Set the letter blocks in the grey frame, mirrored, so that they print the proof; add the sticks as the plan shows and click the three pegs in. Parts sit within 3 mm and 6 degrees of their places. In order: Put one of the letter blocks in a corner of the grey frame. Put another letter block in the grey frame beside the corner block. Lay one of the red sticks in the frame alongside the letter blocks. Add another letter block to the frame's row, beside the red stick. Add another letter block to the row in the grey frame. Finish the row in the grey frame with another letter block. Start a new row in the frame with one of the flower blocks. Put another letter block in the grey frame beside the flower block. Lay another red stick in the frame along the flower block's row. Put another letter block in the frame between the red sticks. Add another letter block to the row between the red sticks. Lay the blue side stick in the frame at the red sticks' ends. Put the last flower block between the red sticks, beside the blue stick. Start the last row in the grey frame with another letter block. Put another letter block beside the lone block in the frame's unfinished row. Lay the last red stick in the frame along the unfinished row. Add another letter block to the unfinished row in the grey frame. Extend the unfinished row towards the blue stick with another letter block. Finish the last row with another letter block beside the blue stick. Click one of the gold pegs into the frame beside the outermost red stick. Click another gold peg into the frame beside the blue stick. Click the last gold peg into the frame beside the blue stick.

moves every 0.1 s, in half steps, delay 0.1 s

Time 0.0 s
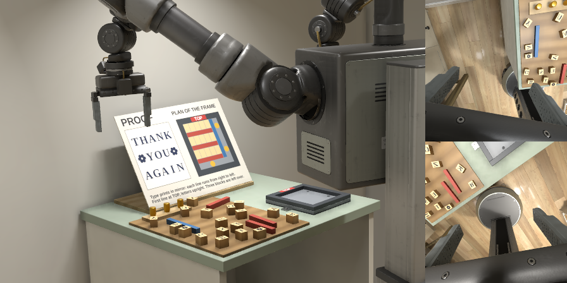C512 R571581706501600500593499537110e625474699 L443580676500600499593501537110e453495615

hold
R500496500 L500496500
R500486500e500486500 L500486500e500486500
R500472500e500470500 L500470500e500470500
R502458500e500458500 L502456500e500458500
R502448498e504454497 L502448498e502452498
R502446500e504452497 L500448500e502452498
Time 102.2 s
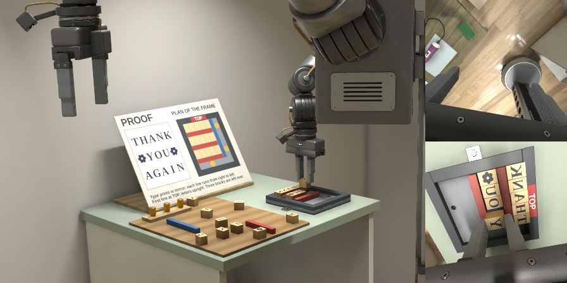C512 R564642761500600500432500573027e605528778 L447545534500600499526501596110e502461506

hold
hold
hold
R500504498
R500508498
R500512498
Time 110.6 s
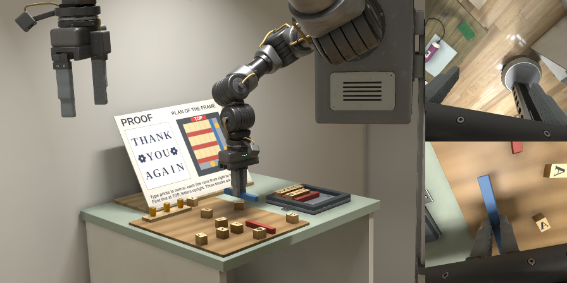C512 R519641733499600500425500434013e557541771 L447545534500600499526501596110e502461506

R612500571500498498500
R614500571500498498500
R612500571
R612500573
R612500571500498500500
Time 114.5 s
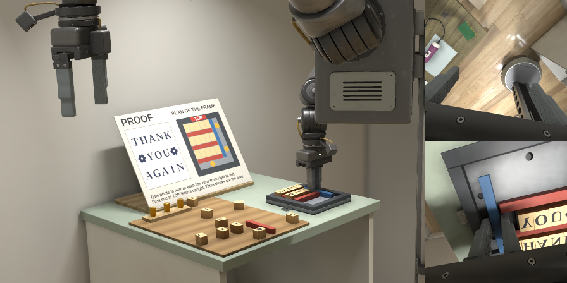C512 R571649767500600500426500432017e606527778 L447545534500600499526501596110e502461506

R475448457500502500521
R461460428
R449472411500504500500
R443488396e421536506
R440496389498504500500e397544503
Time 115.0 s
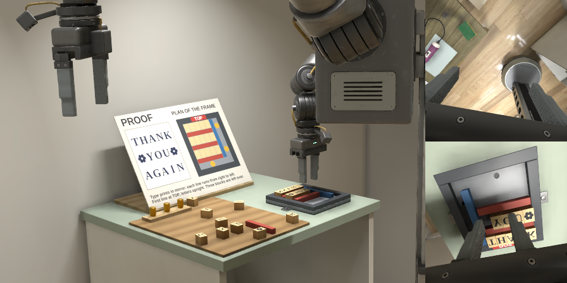C512 R562639752500600500425500434038e599530778 L447545534500600499526501596110e502461506

R436500387498504500500
R438500385
R438500383500504500500
R438500385500504500500
R438500383500504500500e333546436
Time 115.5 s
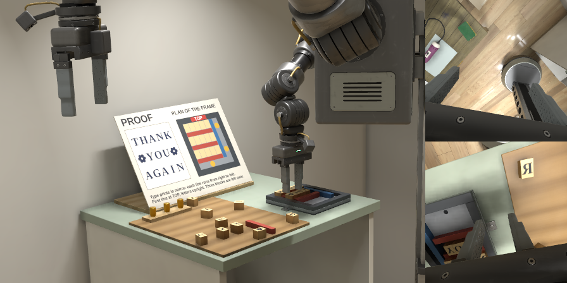C512 R547639723500600500423500436038e565544773 L447545534500600499526501596110e502461506

R438500385500504498500e335538420
R438500383500504498500e331520404
R440502387500504500500e348510396
R443504394500504500500e365496390
R450510405e392494397
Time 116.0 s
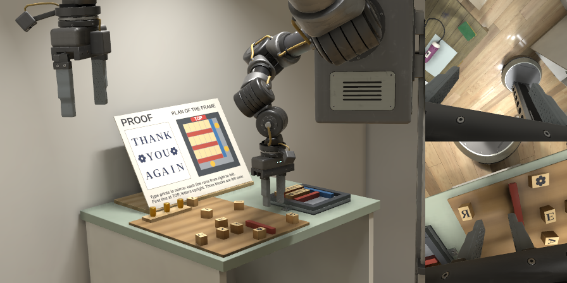C512 R531639694500600500421500438038e526549749 L447545534500600499526501596110e502461506

R458516422498504500500e428502416
R471520444
R486514470
R495506489500500500500
R500500500
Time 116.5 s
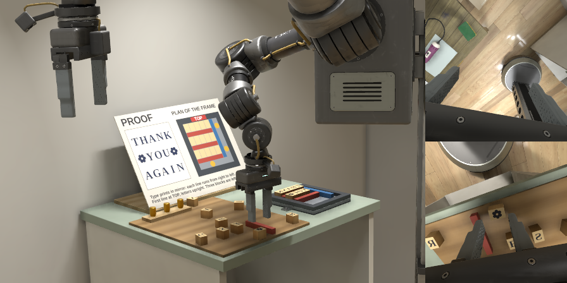C512 R523643679500600500420500440038e515550735 L447545534500600499526501596110e502461506

hold
hold
hold
R500518500
R498534502
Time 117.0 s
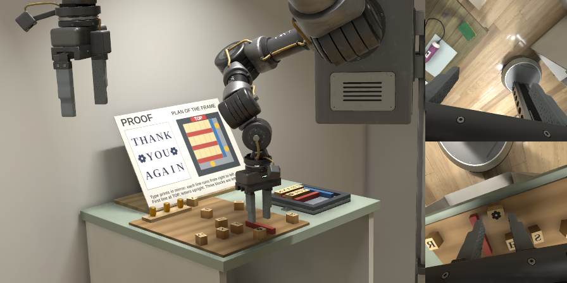C512 R523643679500600500420500440038e516551735 L447545534500600499526501596110e502461506

R500538502
R500528502
R500518500
R500510498
hold
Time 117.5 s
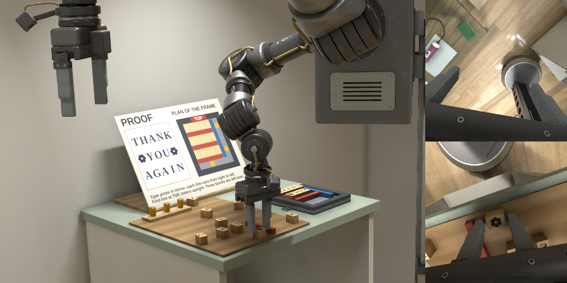C512 R523650680500600500420500440038e518556735 L447545534500600499526501596110e502461506

hold
R500500502500500500462
hold
hold
hold
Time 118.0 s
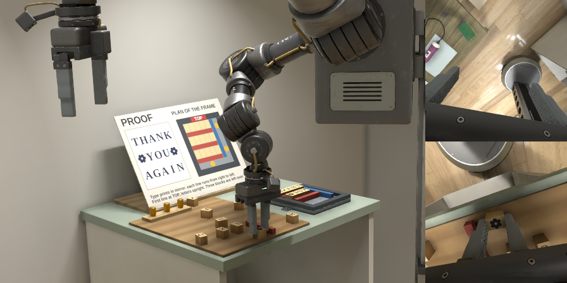C512 R523650680500600500420500440027e518556736 L447545534500600499526501596110e502461506

hold
hold
R502466498
R504436502500502500500
R510434519500510500500
R521454539500520500500
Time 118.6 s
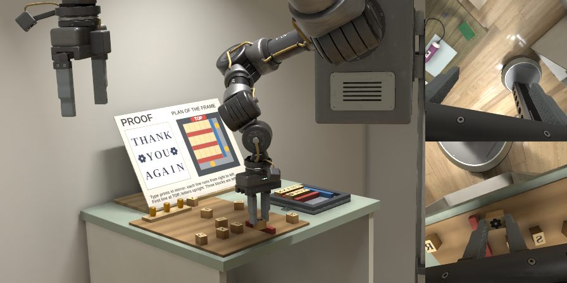C512 R524641681500600500418500442027e516549737 L447545534500600499526501596110e502461506

R536476565500532500500
R545492586500542500500e570482586
R554498602500550500500e596482601
R557500606500552500500e616478604
R558500610500554498500
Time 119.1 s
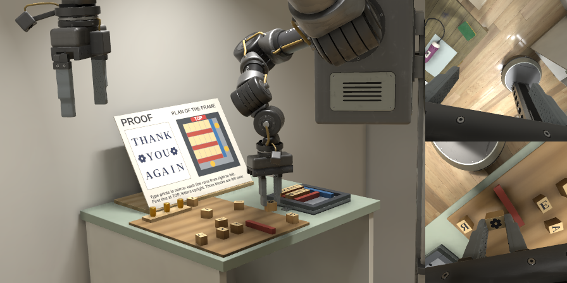C512 R535638702500600500403500475027e535544758 L447545534500600499526501596110e502461506

R558500610500554500500
R558500610500556500500
R560500611500556500500
R558500610500554500500
R558500610500554500500
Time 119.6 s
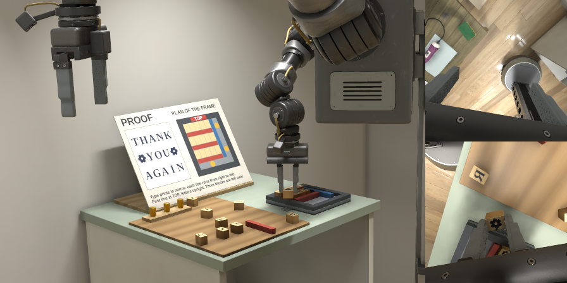C512 R550638730500600500403500523027e574536777 L447545534500600499526501596110e502461506

R558498610500554502500
R557500608500554502500
R555504604502552500500
R550512595502548500500
R540518578500538500500
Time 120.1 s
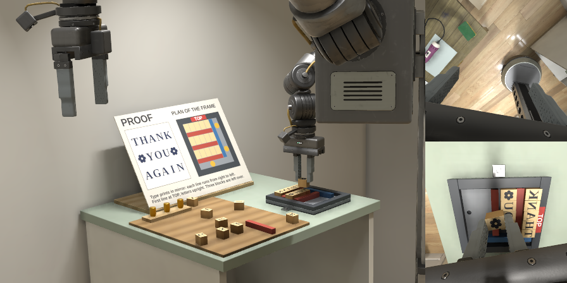C512 R563639756500600500423500564027e603526778 L447545534500600499526501596110e502461506

R531520558500528500500
R516514532500516500500
hold
R500500500
hold
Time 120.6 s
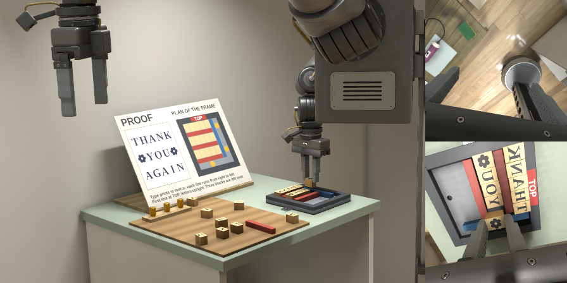C512 R568642764500600500433500574027e607525778 L447545534500600499526501596110e502461506

hold
R498502500
R498504500500498500500
R498508500
R498510500
R500512500
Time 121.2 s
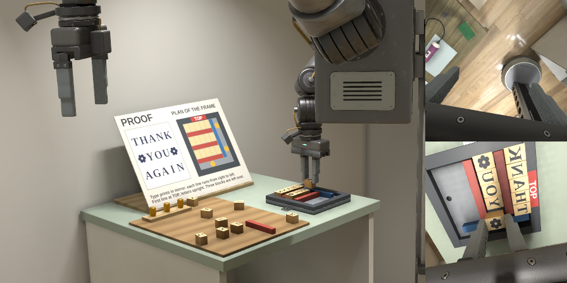C512 R567643764500600500432500573027e606526778 L447545534500600499526501596110e502461506

R500512500
R502512500
R500512500
R500512500
R500512500
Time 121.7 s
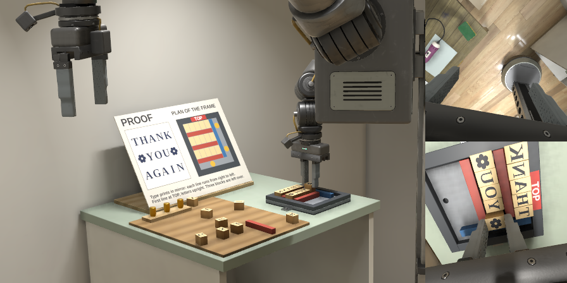C512 R567646764500600500432500573027e604528778 L447545534500600499526501596110e502461506

R500512500
R500512500
R500510500
R500506500
R498502500
